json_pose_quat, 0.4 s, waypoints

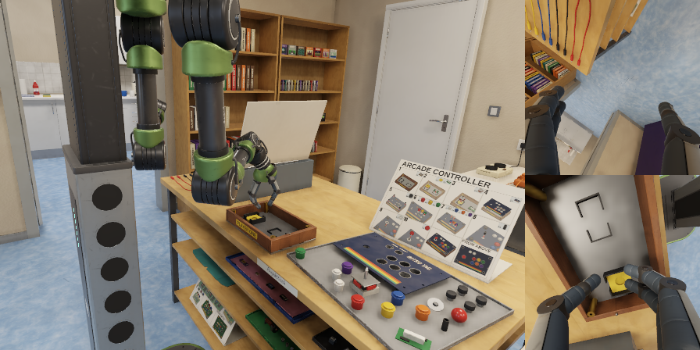R 435 48 905, 0 1 -100, -98 22 0, 32, tips 0 -25 145, 12 24 147, -12 24 146. L 166 595 1001, 16 53 -83, -85 -36 -39, 126, tips 0 75 145, 12 -74 147, -12 -74 147. Base. Camera -237 -890 1366, 55 78 -29, 82 -57 4
{"right": {"position": [0.435, 0.048, 0.905], "rotation": [0.002, -0.626, 0.780, 0.002], "gripper": 0.032, "thumb": [0.000, -0.025, 0.145], "index": [0.012, 0.024, 0.147], "middle": [-0.012, 0.024, 0.146]}, "left": {"position": [0.166, 0.595, 1.001], "rotation": [0.279, -0.820, 0.494, 0.070], "gripper": 0.126, "thumb": [0.000, 0.075, 0.145], "index": [0.012, -0.074, 0.147], "middle": [-0.012, -0.074, 0.147]}, "base": [0.000, 0.000, 0.000]}

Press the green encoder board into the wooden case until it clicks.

{"right": {"position": [0.432, -0.042, 0.912], "rotation": [-0.001, -0.478, 0.879, -0.001], "gripper": 0.022, "thumb": [0.000, -0.018, 0.143], "index": [0.012, 0.018, 0.146], "middle": [-0.012, 0.018, 0.145]}, "left": {"position": [0.166, 0.596, 1.001]}}
